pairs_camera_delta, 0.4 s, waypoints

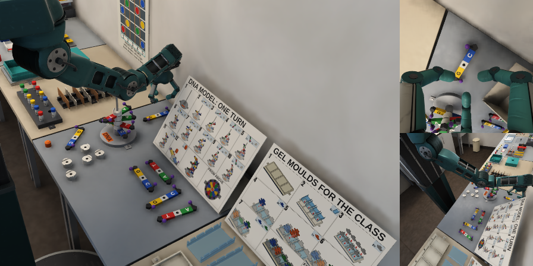R -163 -140 1669, -8 79 61, 56 54 -63, 46, tips 0 -32 136, 27 16 137, -27 16 136. Base. Camera 1016, 8 -79 -61

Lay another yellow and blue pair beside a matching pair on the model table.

position x=-5 y=+49 z=+39 rotation rx=+0.2 ry=+0.1 rz=+0.2 grip=-1 thumb thumb_x=+0 thumb_y=+0 thumb_z=+0 index index_x=+0 index_y=+0 index_z=+0 middle middle_x=+0 middle_y=+0 middle_z=+0 | base forward=+0 left=+0 turn_left=+0.0
